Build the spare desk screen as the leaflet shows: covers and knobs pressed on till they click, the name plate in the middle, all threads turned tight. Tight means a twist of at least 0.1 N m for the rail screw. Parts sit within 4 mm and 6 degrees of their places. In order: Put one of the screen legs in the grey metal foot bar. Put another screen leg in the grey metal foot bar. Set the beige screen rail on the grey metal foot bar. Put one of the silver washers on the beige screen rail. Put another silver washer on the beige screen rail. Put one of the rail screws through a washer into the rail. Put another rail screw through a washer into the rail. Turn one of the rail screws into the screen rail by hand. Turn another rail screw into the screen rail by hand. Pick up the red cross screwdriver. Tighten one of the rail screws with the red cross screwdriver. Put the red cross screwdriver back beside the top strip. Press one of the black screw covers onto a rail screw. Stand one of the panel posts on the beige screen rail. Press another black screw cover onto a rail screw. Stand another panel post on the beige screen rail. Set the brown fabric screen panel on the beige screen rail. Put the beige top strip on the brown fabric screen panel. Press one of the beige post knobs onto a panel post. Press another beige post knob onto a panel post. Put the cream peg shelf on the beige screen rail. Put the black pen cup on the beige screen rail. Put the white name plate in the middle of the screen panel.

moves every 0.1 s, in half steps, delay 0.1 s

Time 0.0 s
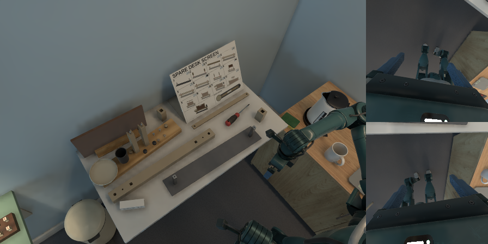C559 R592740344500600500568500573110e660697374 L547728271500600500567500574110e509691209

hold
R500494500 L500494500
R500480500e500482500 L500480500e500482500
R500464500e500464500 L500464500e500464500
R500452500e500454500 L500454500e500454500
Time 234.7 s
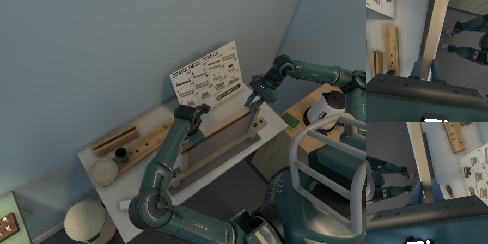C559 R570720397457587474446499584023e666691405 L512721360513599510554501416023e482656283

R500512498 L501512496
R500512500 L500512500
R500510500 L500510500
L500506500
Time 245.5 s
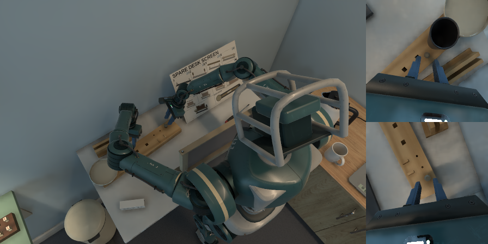C559 R482787424462591483458500591031e565695427 L437788386491594466403500525031e450702338

hold
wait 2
R500500500
R500502500 L500502498
R498508498 L499508496
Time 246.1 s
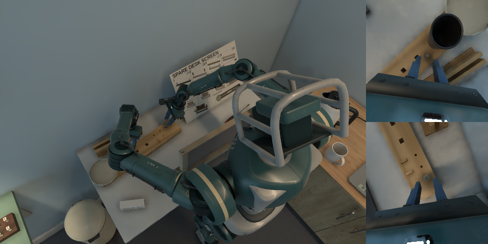C559 R482788424462591483458499591031e565696427 L437788386491594466403500525031e450702338

R493516496 L497518493
R487528495 L494530488
R483536492 L495540485e502514500
R485532493 L497536487
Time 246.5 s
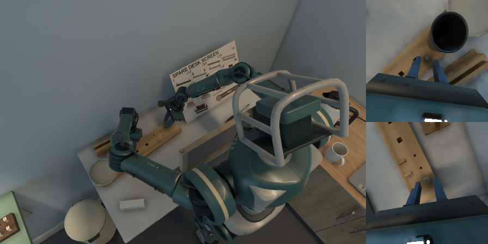C559 R480793423462591483458499591031e563699425 L436793384491594466403500525031e450704338

R491522496 L497522493
R496510499e502516498 L499510496
hold
hold
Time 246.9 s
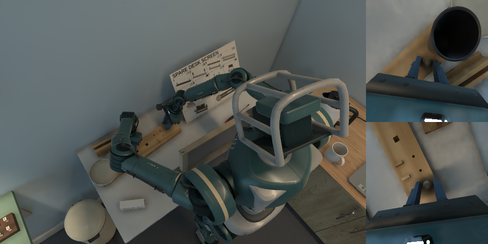C559 R478797422462591483458499591031e561705423 L436798382491594466403500525031e450706338

R500500500500500500469 L500498500500500500469
L500500500
hold
hold
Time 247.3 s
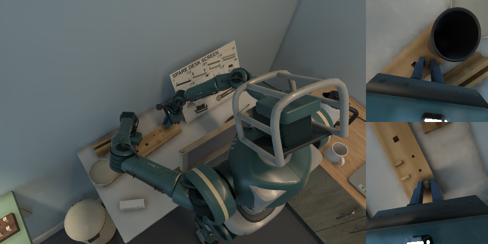C559 R479797422462591483458499591018e561705423 L436797382491594466403500525018e450706338

hold
hold
R500486500 L500486500
R504468499500498500500 L502468500
R523444497500490500500 L516444504500494500500
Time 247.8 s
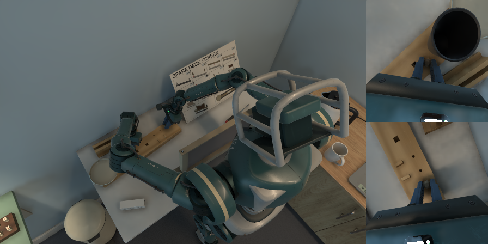C559 R479795422462591483458499591018e562702424 L436795382491594466403500525018e449704337

R545426492500478500500 L533424509500488500500
R562416489500470500500 L548412513498484500500
R571416485498466500500 L556410515498480500500
R575416484498464500500 L558410515500480500500
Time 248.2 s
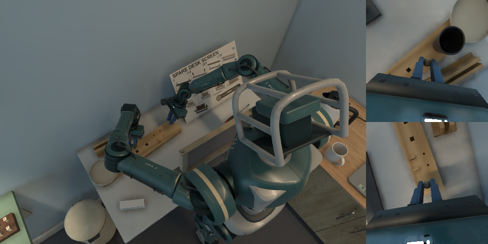C559 R487781421464591479447499584018e570691430 L442781384493594466402500518018e448697335

R575416484500462500500 L560410516500480500500
R575416484500462498500 L560410518498480498500e508452508
R577416485498462498500 L560410518498480498500
R577418487498462500500 L560410518498480500500
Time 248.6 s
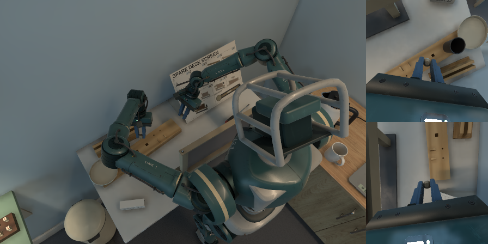C559 R503763417471591470426499567018e585678436 L455762388499594465400500503018e448687336

R577416487500462500500 L560410518500478500500
R577416487500464498500 L560412516500480500500
R577416485498464498500 L560412514500480500500
R579420485498462500500 L562412506498478500500
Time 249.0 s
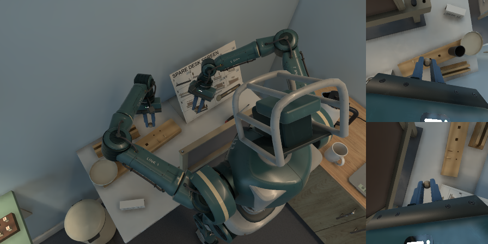C559 R521743414482591463410499543018e604668437 L469740392504594466401499486018e452676338

R583422486498462500500 L565414494498476498500
R587430485500462498500 L564426471500476498500
R594438484500462498500 L563440449500474500500e495458458
R600446484498460498500 L558456427500474500500
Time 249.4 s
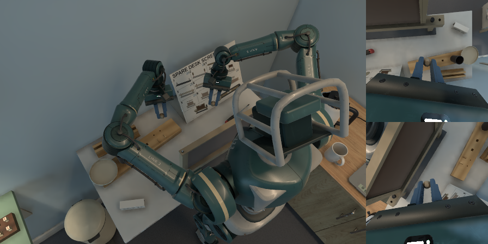C559 R537729411491591460402499520018e615664436 L481724390510594467404500471018e453670336

R606456485498460498500 L553472411498476500500
R608468485500462500500 L546486404498478498500
R610478484500462500500e580512481 L543492401498480498500
R606482483498464498500e577514478 L538496404500482498500
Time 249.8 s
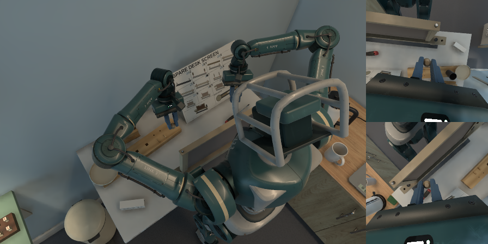C559 R559719407503591459400499491018e632664434 L493717372515594470411499454018e450664322

R600484486498468498500 L534498413500482500500
R576488491500476498500 L527498434498486500500
R548492495500484498500 L517498461498492500500
R523498499498492498500 L506500483
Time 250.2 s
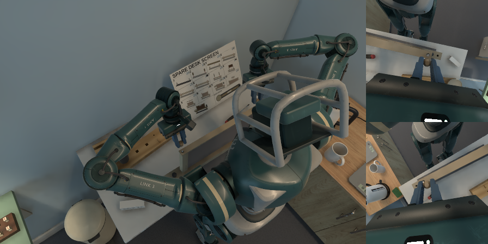C559 R580716403513591461405499468018e649669429 L501716353519594472418499443018e447665307

R506500499
hold
R500500500 L500500500
hold
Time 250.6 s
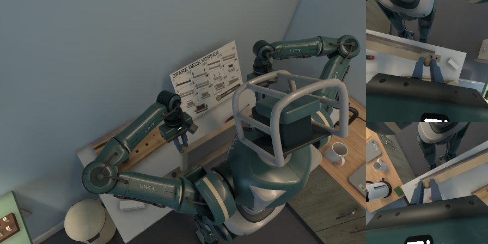C559 R582716403514591461406500466018e649669429 L501716352519594472418499442018e447665306

hold
R500510500 L500510500e500498500
R498518500 L500520500e498500500
R498522500 L500524500
R498522500 L502522500
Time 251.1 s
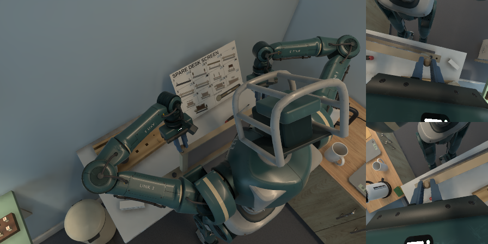C559 R582718403514591461406500466018e649670429 L501719352519594472418499442018e446665307

R500518500 L500518500
R500514500 L500514500
R500512500 L500512500
R500512500 L500510500
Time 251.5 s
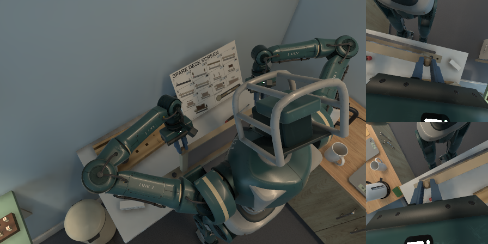C559 R582722403514591461406500466018e649671430 L501722352519594472418499442018e446666307

R500512500 L500510500
R500510500 L500512500
R500512500 L500512500
R500514500 L500514500
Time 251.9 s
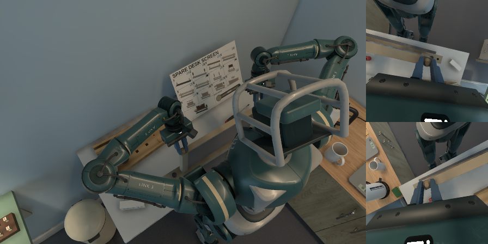C559 R582724403514591461406500466018e649672430 L502724352519594472418500442018e446667308

R500516502 L500516500
R500514500500498500500
hold
hold
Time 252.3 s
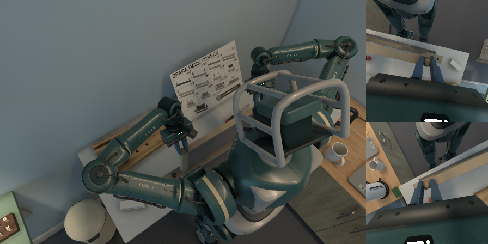C559 R582724403514591461406500466018e648672430 L502724351520594472418500442018e445667308

R500510500 L500510500
R502508500 L500508500
R502504500 L500504500
R500502498502500500513 L500502500500500500513
L500500500
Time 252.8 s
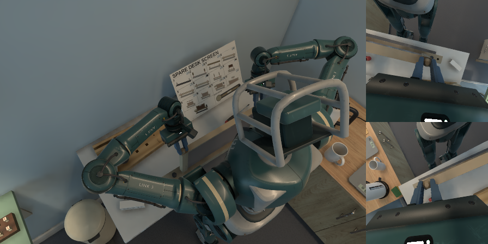C559 R582724403514591461406500465018e649672430 L502724352519594472418500442018e446667308

R500500500500500500500
hold
L500498500
R499488506 L497486503
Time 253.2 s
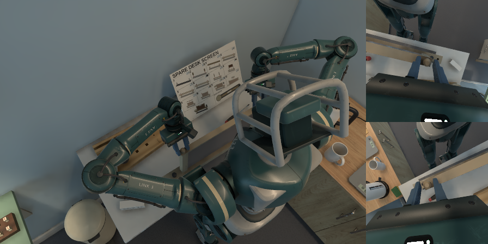C559 R582724403514591461406500465031e649672430 L502724352519594472418500442031e445667307

R493476511500502500500 L491474510502498500500
R474468517500508500500 L474480525503494503500
R450468520498514500540 L455496535505488505540
R425490514498524500540e446470512 L439532544506482510540
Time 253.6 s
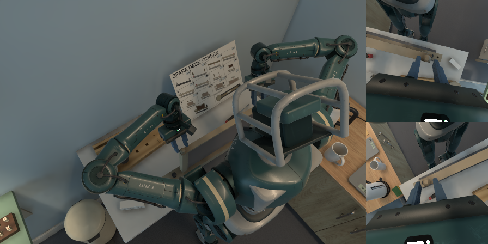C559 R580719405513591460405500468031e647670430 L499720354519594473420500441031e446666307

R406514505498532502540e437476516 L432564546509478512540e493520496
R403526503498536502532e434486518 L430576546511478513540e492524498
R403532501495538503500e432492518 L428578547511476513539e491526502
R405538501495538503500 L430578546511476513500
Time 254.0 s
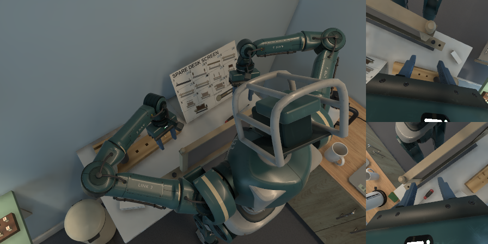C559 R559721408503590457400499492063e630665435 L483733365515597483431498428064e444672307

R407542502498536502500 L430578546511476513500
R411546502498536502500 L428580547511476513500
R413552503497538503500 L428580547511476515500
R415558503495538503500 L430576546511478515500
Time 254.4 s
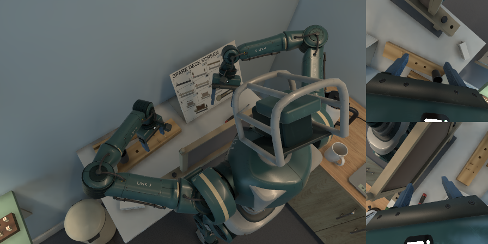C559 R539730408490589455402498519073e616666437 L468750375508599492446498416090e442679310

R417560504495536503500 L437566541509480512500
R419562504498538502500 L452552530508484508500
R419564504498538502500 L469534520507490506500
R421564505497536503500 L487516511
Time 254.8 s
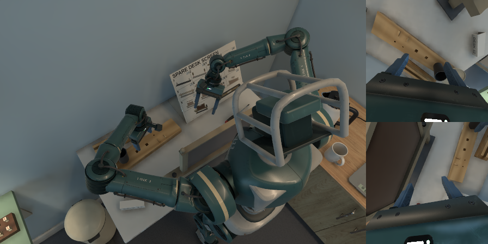C559 R521743409477587457411498545073e603671439 L456763382501600498457499409090e442683314

R421564505497536503500 L497504505502498502500
R421566505498538502500
R421566505498538502500
R425562506498536502500
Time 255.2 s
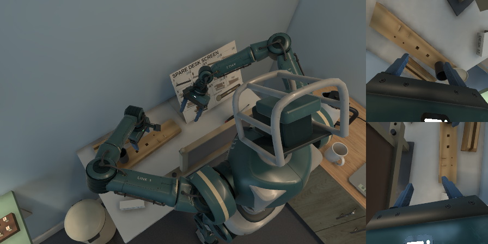C559 R506755410466586462424499565073e592676438 L455764383500600499459499409090e442683314

R433556505498532502500
R450542503498524502500
R469526503498516502500
R485512503500508502500
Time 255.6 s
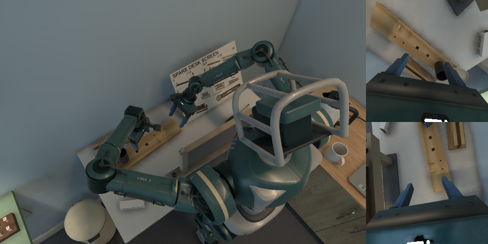C559 R491767412458585469441500581073e578682434 L455764383499600500459499409090e442683314

hold
hold
hold
hold
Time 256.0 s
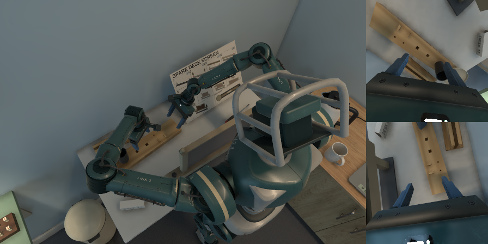C559 R490768412456585470443499582073e578683434 L455764383499600500459499409090e442683314

hold
R502500498
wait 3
B500501500
B500505500
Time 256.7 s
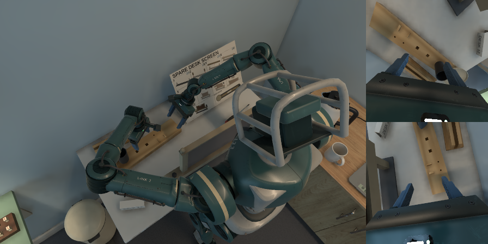C559 R490768412456585470443499582073e578682434 L455764383499600500459499409090e442683314

B500510500
B501515500
B501520500
B501524500
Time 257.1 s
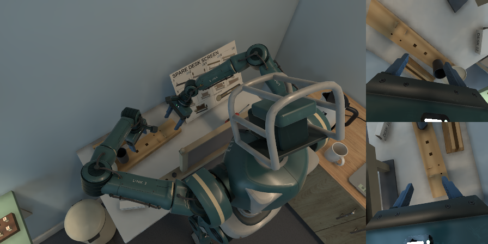C559 R485768409456585470443499582073e573682431 L450764380499600500459499409090e437683311

B501528500
B502531500
B502534500
B502536500
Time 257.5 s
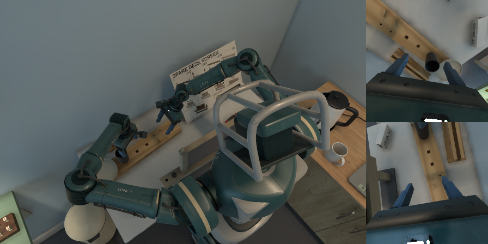C559 R474768402456585470443499582073e562682424 L438764373499600500459499409090e425683304

B502536500
R500500500 L500500498 B502537500
B502536500
B502535500
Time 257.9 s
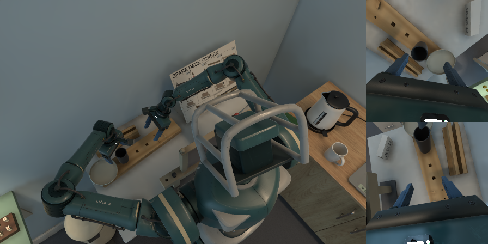C559 R462768394456585470443499582073e551682418 L426764366499600500459499409090e415683298

B501533500
B501531500
B501527500
B501523500
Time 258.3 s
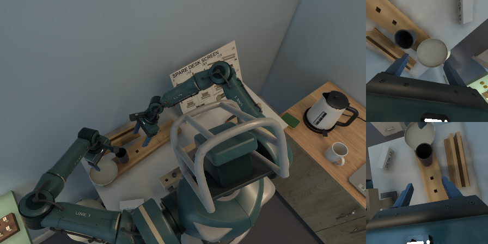C559 R448768386456585470443499582073e536682408 L413764357500600500459500409090e400683288

B501518500
B501514500
B501509500
hold
